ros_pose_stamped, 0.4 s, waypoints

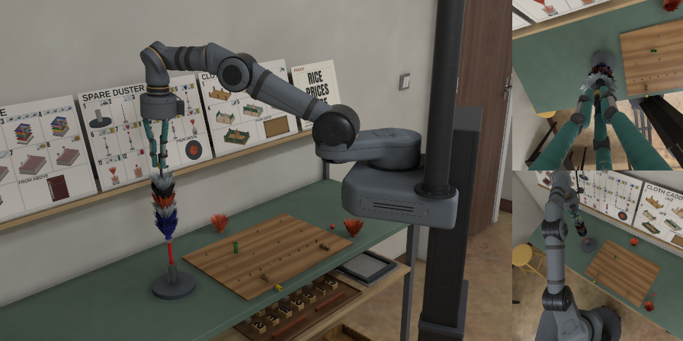R 695 146 421, 6 5 -100, 9 -99 -4, 14. Base. Camera -136 1270 888, 40 -85 -35, -91 -41 -4
pose: {position: {x: 0.6952, y: 0.1458, z: 0.4215}, orientation: {x: -0.998, y: -0.045, z: -0.033, w: 0.022}}
gripper: {position: 0.0140}
base: {forward: 0.0000, left: 0.0000, turn_left: 0.000}

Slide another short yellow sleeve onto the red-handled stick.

pose: {position: {x: 0.6952, y: 0.1458, z: 0.3835}, orientation: {x: -0.999, y: -0.045, z: -0.025, w: 0.019}}
gripper: {position: 0.0126}
base: {forward: -0.0001, left: 0.0000, turn_left: 0.000}
